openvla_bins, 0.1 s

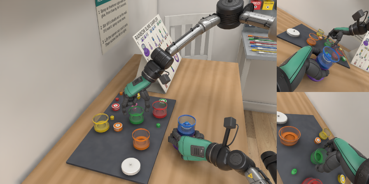R -10 70 833, 4 85 53, -98 13 -13, 46, tips 15 5 124, 15 88 126, 6 44 75, -10 40 66, -22 40 59. L 155 137 749, -1 -18 98, 100 -6 -1, 39, tips 15 -16 124, 24 -69 125, 6 -73 124, -10 -44 55, -22 -42 51. Base. Camera 558, -4 -85 -53

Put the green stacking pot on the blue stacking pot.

128 129 128 129 128 128 120 128 128 128 128 128 128 128 128 128 128 128 128 128 128 128 128 128 128 128 128 128 65 128 128 128 128 128 128 128 128 128 128 128 128 128 128 128 128 128 128
